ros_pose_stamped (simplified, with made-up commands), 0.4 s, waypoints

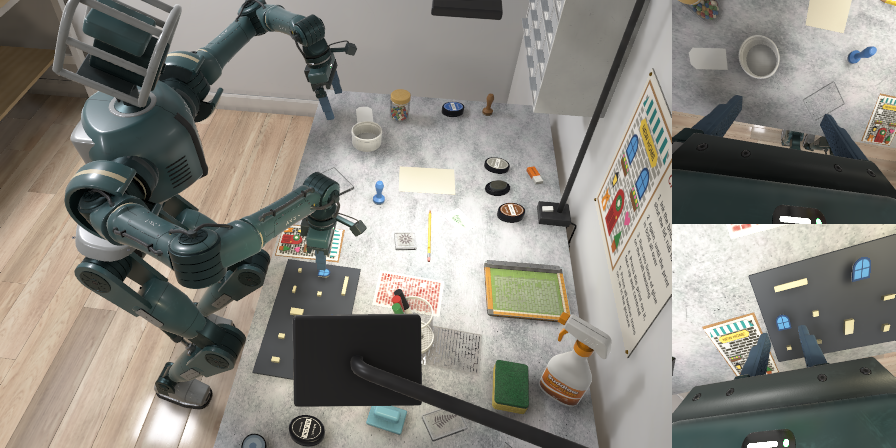R 470 -133 76, -1 0 -100, -2 -100 0, 40. L 414 312 183, 27 0 -96, 0 -100 0, 110. Base. Camera 663 -948 1086, -13 67 -73, 98 18 -2
right_pose: {position: {x: 0.4700, y: -0.1328, z: 0.0758}, orientation: {x: 1.000, y: -0.008, z: -0.003, w: 0.002}}
right_gripper: {position: 0.0400}
left_pose: {position: {x: 0.4144, y: 0.3120, z: 0.1832}, orientation: {x: -0.991, y: -0.001, z: -0.136, w: 0.000}}
left_gripper: {position: 0.1100}
base: {forward: 0.0000, left: 0.0000, turn_left: 0.000}

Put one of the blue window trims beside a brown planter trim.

right_pose: {position: {x: 0.4677, y: -0.1316, z: 0.0251}, orientation: {x: 1.000, y: -0.008, z: -0.003, w: 0.002}}
right_gripper: {position: 0.0370}
left_pose: {position: {x: 0.4143, y: 0.3122, z: 0.1832}, orientation: {x: -0.991, y: -0.001, z: -0.136, w: 0.001}}
base: {forward: 0.0000, left: -0.0001, turn_left: 0.000}
